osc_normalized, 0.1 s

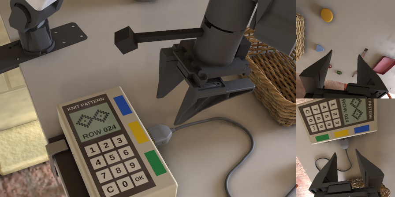R 405 -219 871, -3 -19 -98, -99 15 0, 56. L 399 291 891, -1 -3 -100, 1 100 -3, 75. Camera 729 -483 1320, -57 39 -72, 55 84 2

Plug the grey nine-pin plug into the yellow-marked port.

[0.011, 0.040, 0.031, 0.012, -0.025, 0.007, -0.49, 0.000, 0.000, 0.000, 0.000, 0.000, 0.000, -1.00]
